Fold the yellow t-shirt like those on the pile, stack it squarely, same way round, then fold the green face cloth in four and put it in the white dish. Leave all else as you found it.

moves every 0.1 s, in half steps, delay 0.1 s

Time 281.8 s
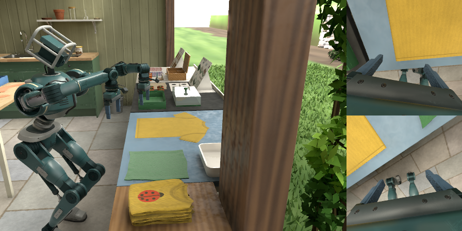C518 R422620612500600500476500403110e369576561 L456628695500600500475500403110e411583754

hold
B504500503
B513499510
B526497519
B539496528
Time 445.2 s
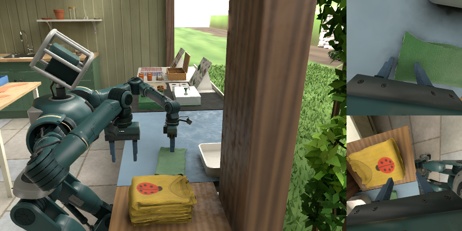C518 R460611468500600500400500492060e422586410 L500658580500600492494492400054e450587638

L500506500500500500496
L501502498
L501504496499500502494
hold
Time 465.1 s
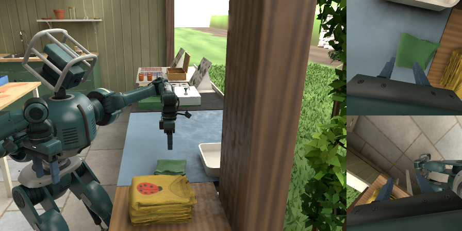C518 R407611438500600500413500550060e343586413 L498637544502600493498493400048e486584621

L504550505493500492500
L504548505494500491500
L504548505494502491500
L504550505493502492500
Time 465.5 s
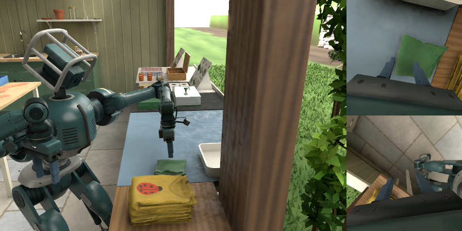C518 R407611438500600500413500550060e343586413 L499649545509599488496488401048e484590626

L504550505492500491500
L502546504493500492500
L500528503e496504509
L500510500498500499496
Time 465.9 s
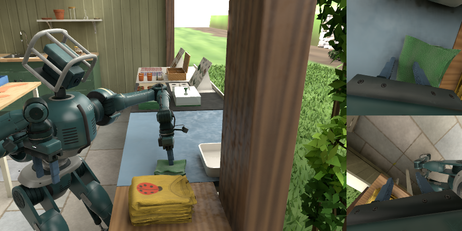C518 R407611438500600500413500550060e343586413 L500657546514598483495483402048e483593629

L500504500498500499500
L501504498497500500495
L501504498
L500506497499500502495
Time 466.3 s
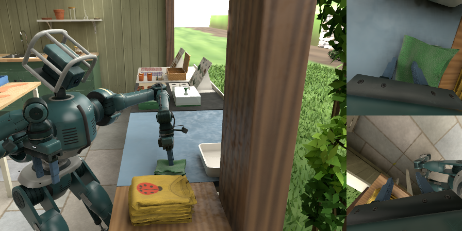C518 R407611438500600500413500550060e343586413 L500657546514597480495481402040e482593630

L500504497497500500500
L500504497497502500496
L501506496497502500500
L500506497497500500496
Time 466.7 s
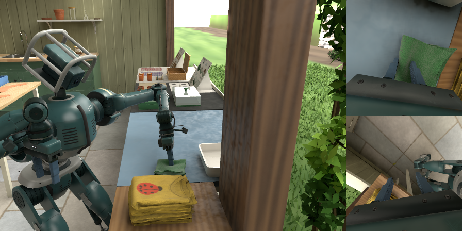C518 R407611438500600500413500550060e343586413 L500657545514596477494478403032e482594631

L500504497494500501500
L500506497494502501495
L501506496494502501500
L501506496494500501495
